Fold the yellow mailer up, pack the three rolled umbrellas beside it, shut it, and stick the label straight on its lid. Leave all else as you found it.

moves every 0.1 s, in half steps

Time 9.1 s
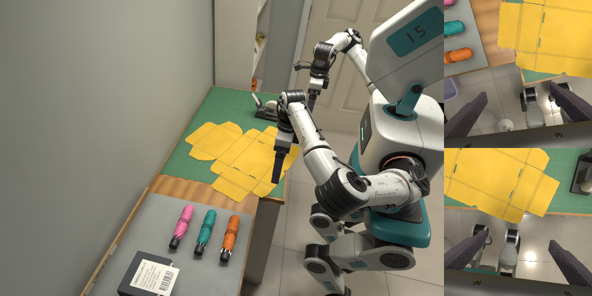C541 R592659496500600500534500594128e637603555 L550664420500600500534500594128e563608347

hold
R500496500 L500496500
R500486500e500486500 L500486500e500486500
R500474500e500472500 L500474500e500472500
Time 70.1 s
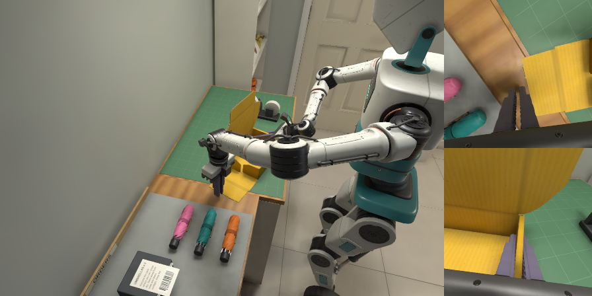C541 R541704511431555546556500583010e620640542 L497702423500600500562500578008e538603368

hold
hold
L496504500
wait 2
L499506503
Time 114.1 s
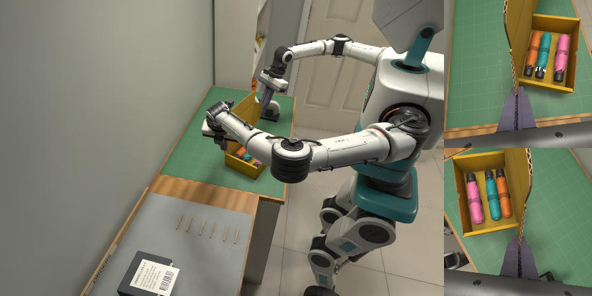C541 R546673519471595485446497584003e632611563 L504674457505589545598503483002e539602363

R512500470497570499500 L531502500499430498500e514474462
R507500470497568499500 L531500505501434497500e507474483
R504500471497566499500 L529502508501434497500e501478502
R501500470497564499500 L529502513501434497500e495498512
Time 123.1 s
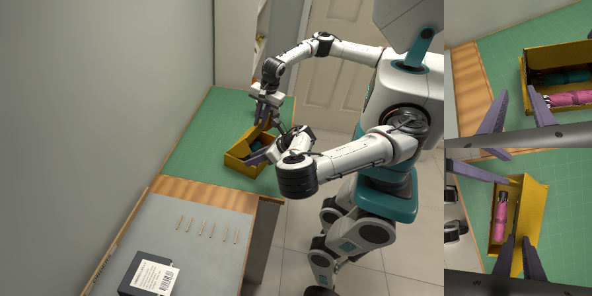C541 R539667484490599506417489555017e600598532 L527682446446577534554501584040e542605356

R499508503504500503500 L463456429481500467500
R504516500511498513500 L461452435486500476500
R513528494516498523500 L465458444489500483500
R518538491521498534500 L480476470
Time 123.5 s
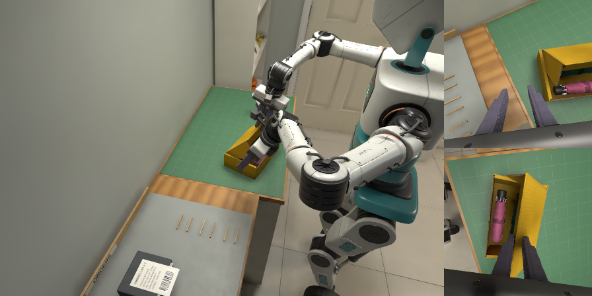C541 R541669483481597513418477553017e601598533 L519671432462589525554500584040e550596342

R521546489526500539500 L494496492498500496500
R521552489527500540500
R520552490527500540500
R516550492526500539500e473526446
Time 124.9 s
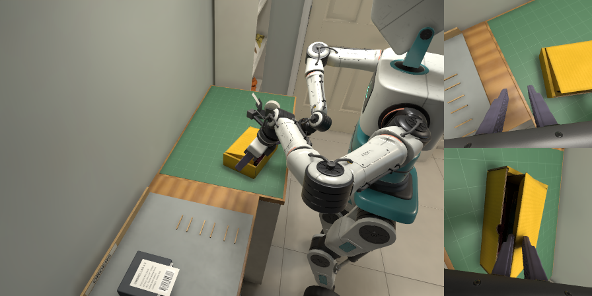C541 R547684479439569539442428538021e595605520 L518671431463590524554500584034e551596341

L500500500500498500496
hold
R498500501500500500497
hold
hold
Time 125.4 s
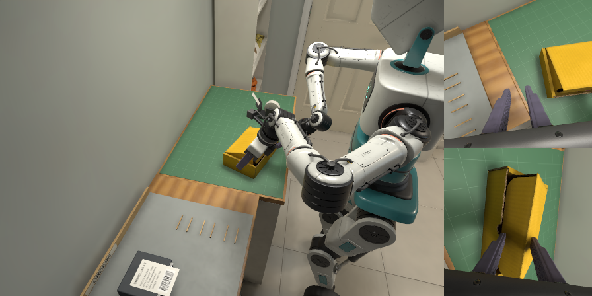C541 R547684479440570539442428538051e595605520 L518671431463590524554500584030e551596341

R498502501500500500509
hold
R503506501493500486500 L494498479490506503500e504490496
R506510499478498464500 L483494444479512506500e515490481
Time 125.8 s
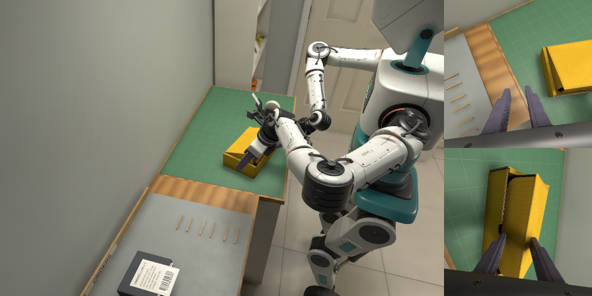C541 R547685479443573537439431539050e595605522 L518671429463590522555503583030e551595341

R505508502470498453500 L475488414470518511500e528494466
R503502501469500451500 L470484394462522514500
R501500497471500454500 L465484385459524516500
R501504497473500460500 L466484383456524515500
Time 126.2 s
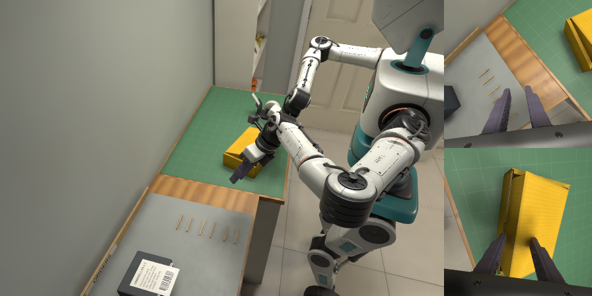C541 R548685479473595518420467551050e600603532 L511667407456589504566529569030e559596332

R503512496479500466500 L465484384456524515500
R504518498481500471500 L465486384456524515500
R504520498483500475500 L465488384456524515500
R502522499487500478500 L465492384456524515500
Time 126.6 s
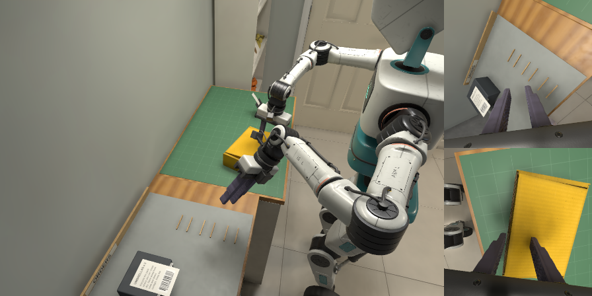C541 R549688478495600502416495554050e601608533 L503664381445582485572556541030e570601322

R502520499491498482500 L465494384455524518500
R500518500492498484500 L464494386455524518500
R500514500495500489500 L466496392458522514500e569526472
R500508500 L467496398460522513500
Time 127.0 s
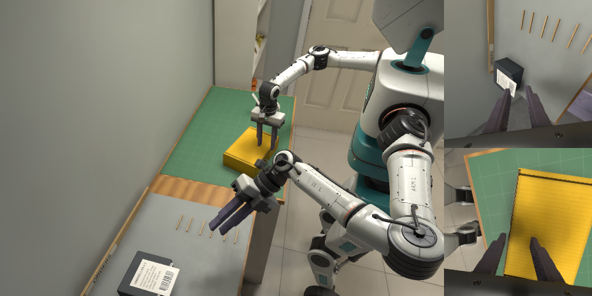C541 R549690478507600496416508553050e600612530 L496663358433569473569571511030e586608315

R501482502500500500500 L473496415466520512500
R502446504 L481498436474514511500
R501428524497500504500e513456531 L488498462486508507500
R504434554496500509500e535458561 L495500485
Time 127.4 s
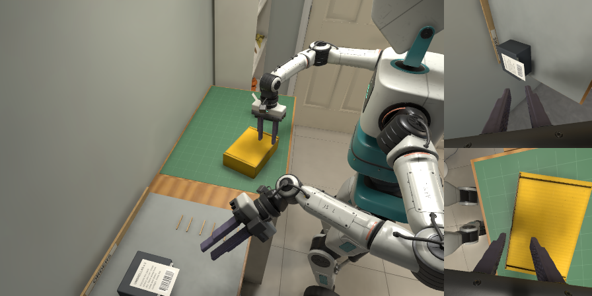C541 R549681480506600494416508553050e601606533 L491663341423556468562577484030e596610312

R506442575493502513500 L499498498498500501500
R507450581494502514500
R508458574495500512500
R507468559496500509500
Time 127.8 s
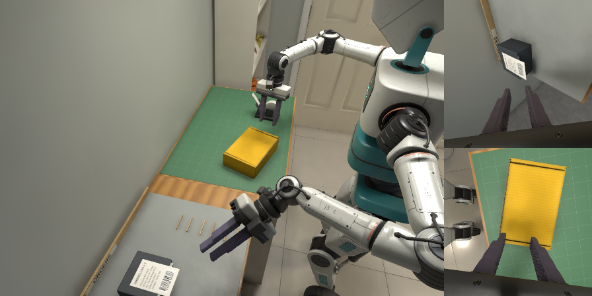C541 R550669497496599490415502553050e613601550 L491662341423555468562577484030e596610312

R503480537496500506500
R501492515
hold
hold
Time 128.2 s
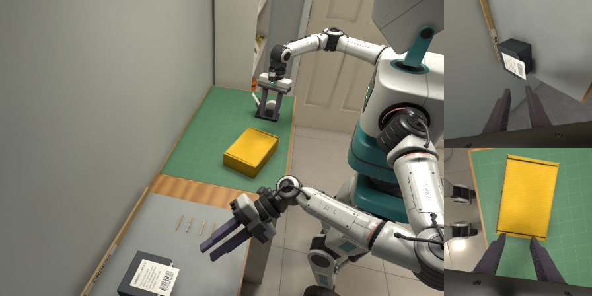C541 R551667502493599488415500553050e617601553 L491662341423555468562577484030e596610312

hold
hold
L482524495503500510500
L466546490505500520500e472488507
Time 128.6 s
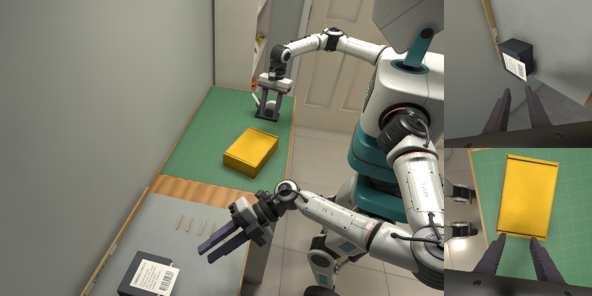C541 R551667502493599488415500553050e617601553 L488666340420552468558580485030e595609312

L460556486506500521500e456478511
L461556488506500521500e442480518
R500502500 L463556489507500523500e431486523
L461554488507500523500
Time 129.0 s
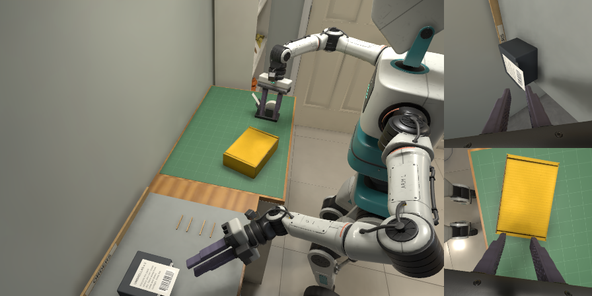C541 R551667502493599488415500553050e617601553 L479679337412538470543590489030e582605316

L456550488507500523500
L451540486506500521500e432518543
L451526486506500517500e451524536
L454512487504498513500e470526526
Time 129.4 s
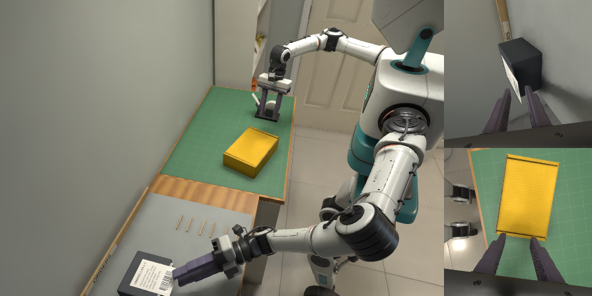C541 R551667502493599488415500553050e617601553 L468686334407526472529596492030e568609324

L473504491e487514511
L494502496501500502500e496506504
hold
hold
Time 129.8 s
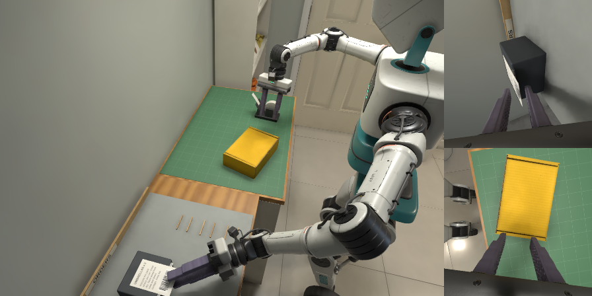C541 R551667502493599488415500553050e617601553 L466686333407524472526596493030e566611326

R500502500500500500460 L500502500499500498470
R500500500500500500460
R500500500500500500460
R500500500500500500460
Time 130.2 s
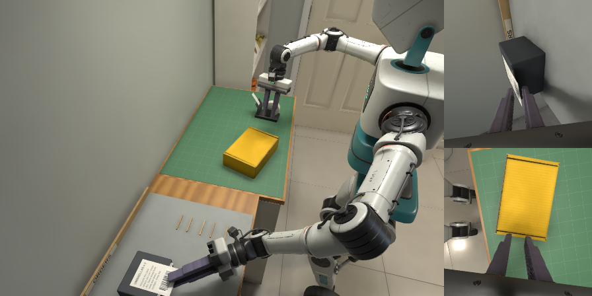C541 R551667502493599488415500553027e617601553 L466687333407524472527596493017e566611326

R500500500500500500473
L500506500502500499500
hold
hold
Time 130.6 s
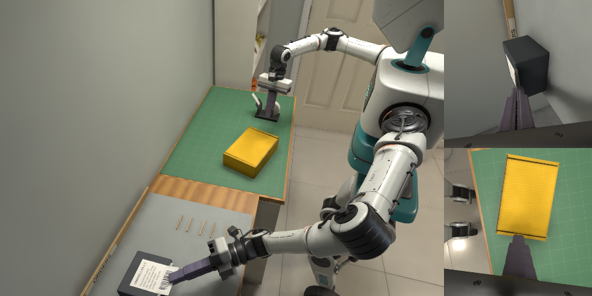C541 R551667502493599488415500553000e617601553 L466685333407522472525597494000e566611326

L504508500
R496502497 L512490501
R493502495502500499500 L524464504
R495502494504500498500 L538428519499504498500
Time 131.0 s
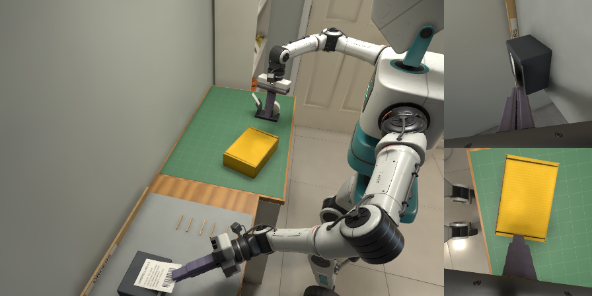C541 R550667501493599488415501553000e616601552 L468682334407524472527596494000e570608323

R495504494 L538410537499508498500
R492506493502500499500 L527434576500518500500
R492506493502500499500 L518466612500528500500
R493506495504500498500 L516488622500534500500
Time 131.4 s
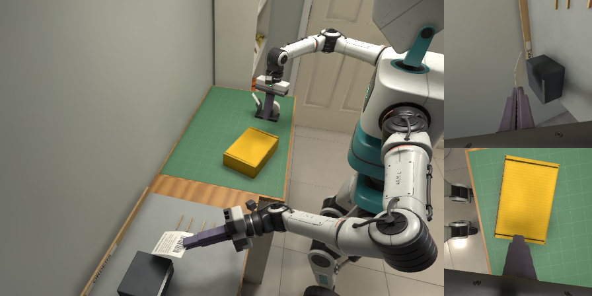C541 R548668500495599490415500553000e614601550 L475667353404525487526596489000e579604317

R495504494 L517498615501536502500
R494502492502500499500 L520498599501538502500
R493504495502500499500 L526500588500538500500
R493506495504500498500 L527500576500536500500e514500493
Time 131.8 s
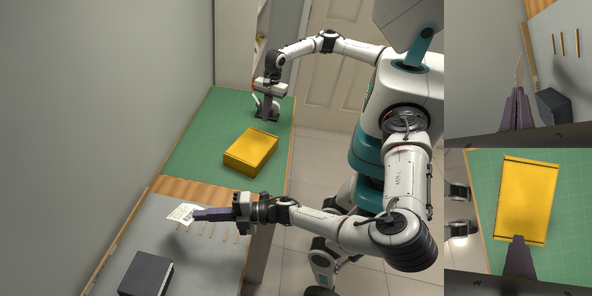C541 R547669498496600492415500553000e611601548 L481667375404524514522596483000e579604317

R494504492 L527500572500536500500e514500493
R494504492502500499500 L529500568500536500500e513498494
R493504495502500499500e494500496 L531500567500536500500e511498495
R493504495502500499500e490494489 L532500569500536500500
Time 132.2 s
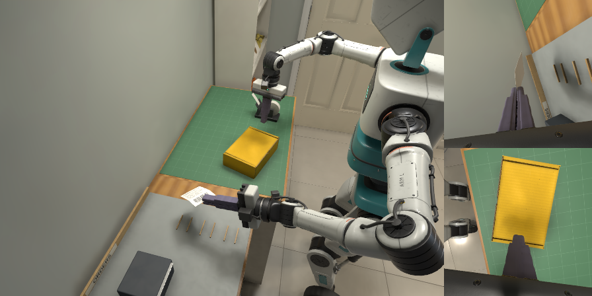C541 R546670497497600494415500553000e609602545 L487667390411524540516596477000e581604316

R492504493502500499500 L531498567502536499500
R495504494502500499500 L533502566502538499500
R496504496502500499500 L535502565500538500500
R496502496502500499500 L535500565500536500500
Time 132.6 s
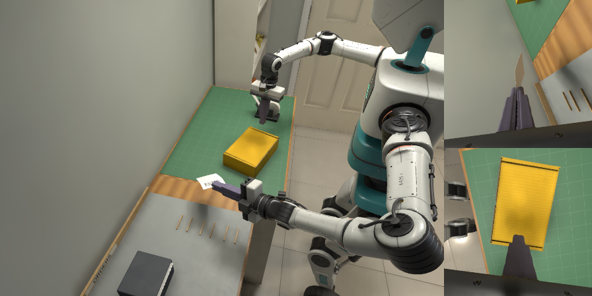C541 R544671496498600495415500553000e607601543 L495667405426524563509596474000e581603316

R496504496502500499500 L536498567500536500500
R496504496502500499500 L537500571500536500500
R496504496502498499500 L539504574500536500500
R496502496 L542506580501536502500
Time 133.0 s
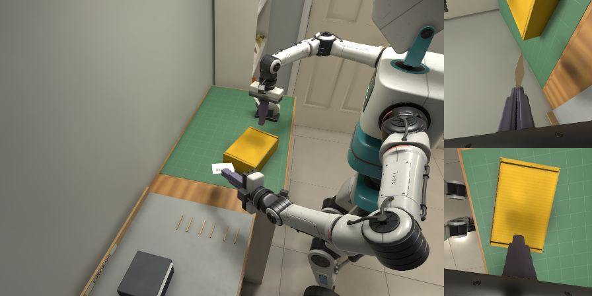C541 R543672495498600497415500553000e606601541 L502667419443524579503596472000e577605319

R496502496502500499500 L545508587500536500500
R496504496 L550512596500536500500e445516534
R495504494502500499500 L552516604500536500500
R496504496502500499500 L553518612500536500500
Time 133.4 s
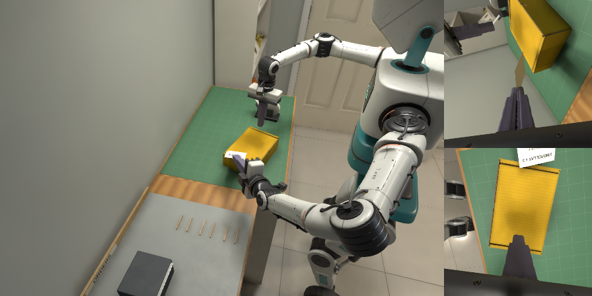C541 R542673493499600498415500553000e604601539 L514670443470524592494596473000e565608326

R496502496502500499500 L557524615500534500500
R496502496502500499500 L556522613500532500500
R496504496502500499500 L553520607500532500500
R496504496502500499500 L546518593500528500500
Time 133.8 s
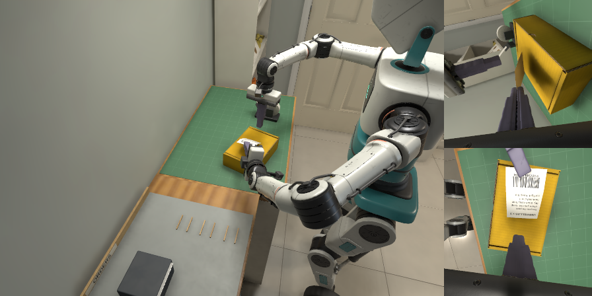C541 R541673493500600499415500553000e603601536 L527675468494524597487596476000e550613343

R496506496 L536516572500522500500
R495520494 L517524534
R494534492 L502534504
R496542491 L496536491500500500500
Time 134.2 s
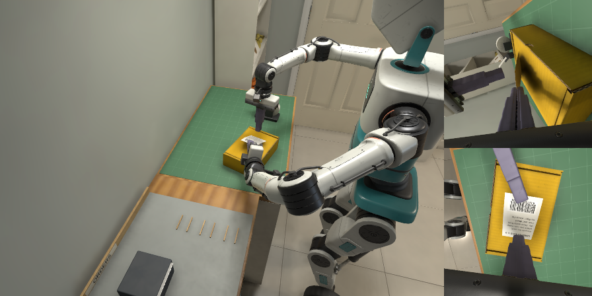C541 R540679491500600500415500553000e601604534 L530682474501524597486596477000e545616353

R496542493 L493532490
R497542495 L494528492
R496536497 L497522495
R499522498 L498512496
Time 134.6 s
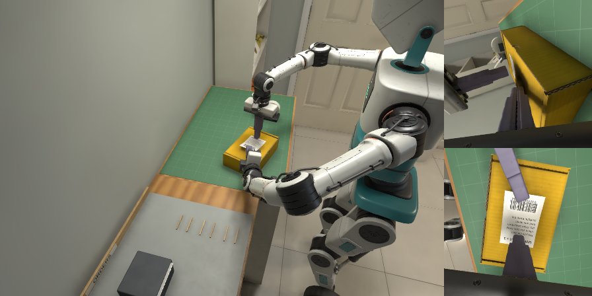C541 R539687490500600500415500553000e601609532 L529687472501523597486596477000e545619355

hold
R500500500
hold
R500502500
R500510500
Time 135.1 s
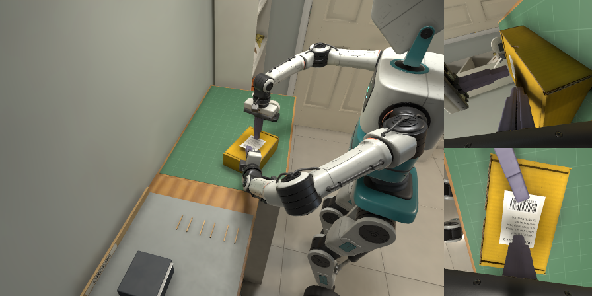C541 R539688490500600500415500553000e601610532 L529687472501524597486596477000e545619355

R498522501e497506495
R498524501e497506495
R499518498
R500512500
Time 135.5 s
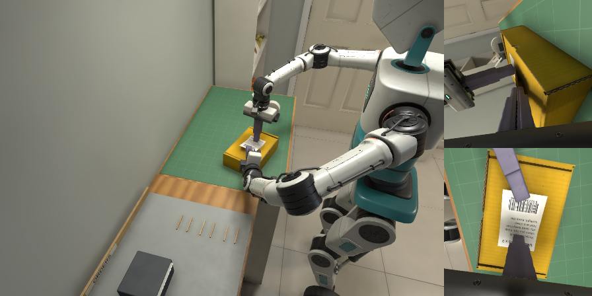C541 R539691490500600500415500553000e600611532 L529687472501523597485596477000e545619355

hold
hold
L500502500499500498511
hold
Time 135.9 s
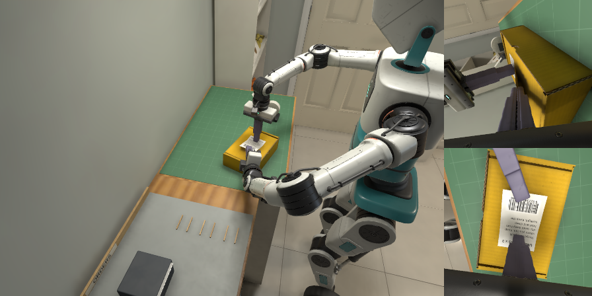C541 R539691490500600500415500553000e600611532 L529687472501523597486596477002e545619355

hold
hold
L499500498
L499498498
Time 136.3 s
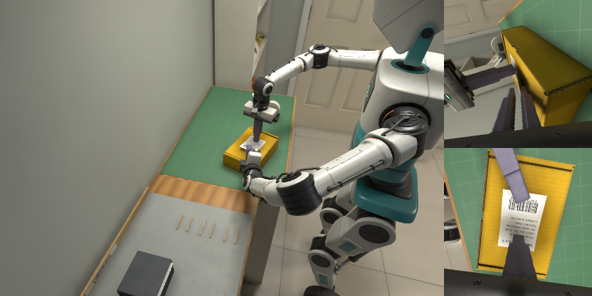C541 R539691490500600500415500553000e600611532 L529687472501524597486596477011e545619355

L499494489
L499490471
L497484459
L497474453
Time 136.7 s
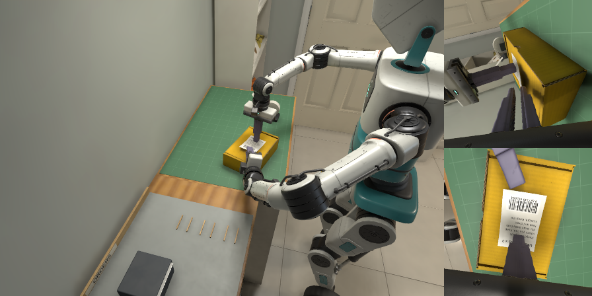C541 R539691490500600500415500553000e600611532 L529685466501524597486596477011e546616351

R500504500 L499464453
R500492500 L498454456
R489486483 L498446456
R471490452 L501442457
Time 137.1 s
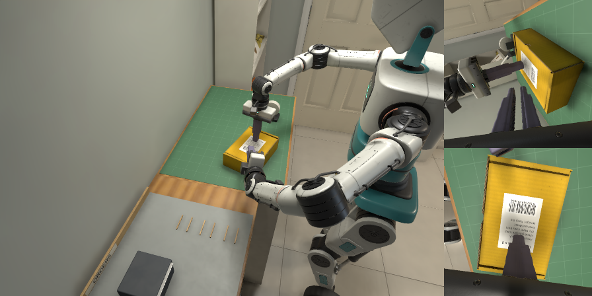C541 R537690487500600500415500553000e600610530 L528673455501524597486596476011e551608340

R470504448 L500442455
R484516472 L498444456
R496518496 L498448461
R501510502501500502500 L500452464
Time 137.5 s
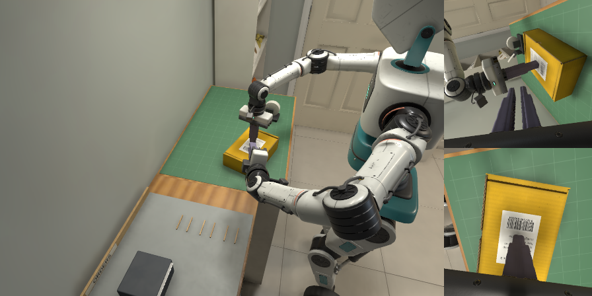C541 R534691482500600500415500553000e596612522 L528662446501524597486596476011e560601330

L500466473
hold
L498498501
hold
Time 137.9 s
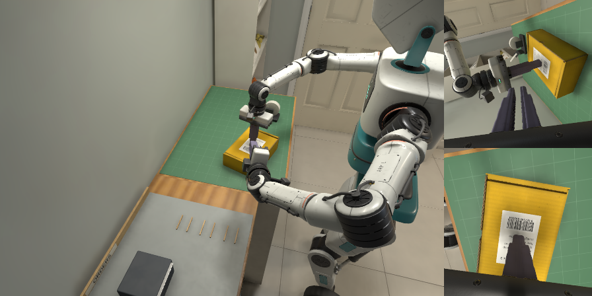C541 R534691482499600500415499553000e596612522 L528657443501524597486596477011e565601327

R501502502
R501492502
R490486485
R470490453
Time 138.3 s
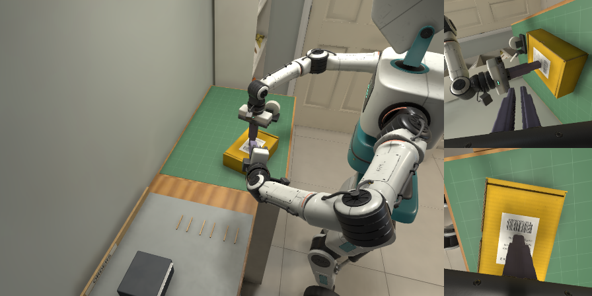C541 R532689479500600500415500553000e596611521 L528657443501524597486596477011e564601327

R470504448
R485518474
R496518497e497502490 L500500500
hold
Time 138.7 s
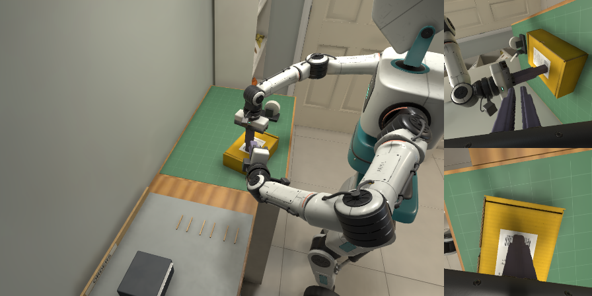C541 R529691473500600500415500553000e593612511 L528657443501524597486596477011e564601327

hold
hold
hold
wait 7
R503474505500500500540 L497502499500500500540
